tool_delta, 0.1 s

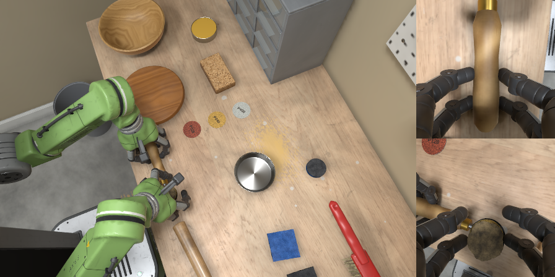R -141 757 130, 16 92 37, 66 18 -73, 37, tips 18 -26 146, 18 26 146, -18 28 147, -18 -29 147. L -202 805 242, 11 98 -16, -93 5 -37, 22, tips 18 19 146, 18 -19 146, -18 -18 146, -18 20 145. Camera 823, -6 94 32, 100 7 0

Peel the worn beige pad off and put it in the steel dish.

R509501488504500502501t500500500i500500500m500494499r500507499 L499500502500500500485t500475488i500536480m500535481r500465483
